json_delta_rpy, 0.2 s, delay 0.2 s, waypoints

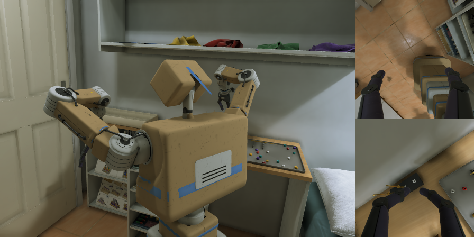R 390 -655 188, 24 -44 -86, -96 5 -29, 19, tips 0 -18 146, 0 18 146. L 409 216 32, 0 0 -100, 0 -100 0, 126, tips 0 75 146, 0 -74 147. Base. Camera -608 621 521, 73 -64 -25, -65 -76 5

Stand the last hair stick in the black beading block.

{"right": {"position": {"x": -132.3, "y": -50.3, "z": -46.4}, "rotation": {"roll": 30.1, "pitch": -1.4, "yaw": -24.9}, "thumb": {"thumb_x": 0.0, "thumb_y": -0.3, "thumb_z": 0.0}, "index": {"index_x": 0.0, "index_y": -0.2, "index_z": 0.0}}, "left": {"position": {"x": 0.3, "y": 0.9, "z": -0.4}, "rotation": {"roll": 0.0, "pitch": -0.1, "yaw": 0.0}}, "base": {"forward": 0.0, "left": 0.2, "turn_left": 0.1}}
